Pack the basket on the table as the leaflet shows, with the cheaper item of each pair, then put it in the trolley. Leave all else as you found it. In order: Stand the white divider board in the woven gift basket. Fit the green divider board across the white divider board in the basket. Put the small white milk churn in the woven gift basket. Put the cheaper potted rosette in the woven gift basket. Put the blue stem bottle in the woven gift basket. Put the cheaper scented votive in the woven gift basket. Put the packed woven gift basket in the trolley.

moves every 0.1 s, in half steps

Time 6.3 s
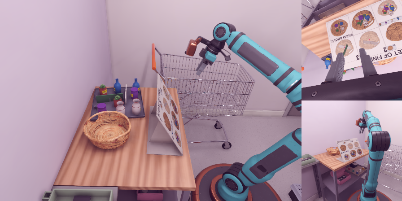C535 R565621494463593505484499401032

B541438500
B541439500
B541440500
B539441500
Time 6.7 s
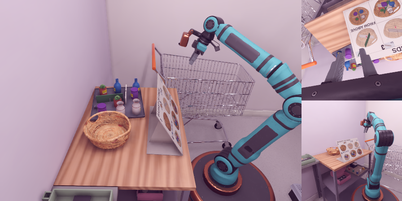C535 R560621525463593505484499401032

B537443500
B535447500
B534450500
B531454500
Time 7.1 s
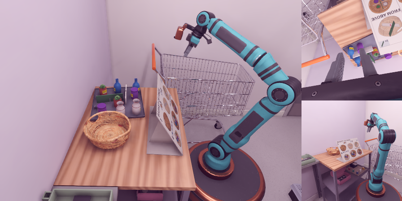C535 R556621553463593505484499401032

B528458500
B525463500
B521468500
B517474501
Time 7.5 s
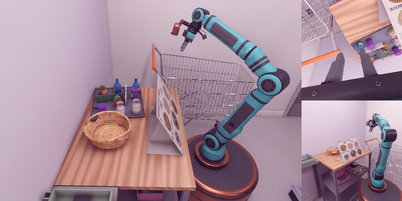C535 R554622572463593505484499401032

B514480501
B510485500
B506491499
hold
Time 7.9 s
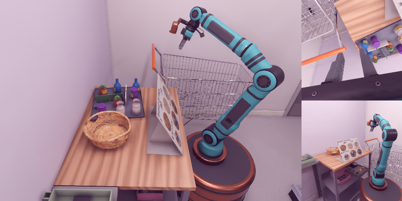C535 R553622580463593505484499401032

hold
R489504494500504500500
R475514494498512498500
R450530490497522496500
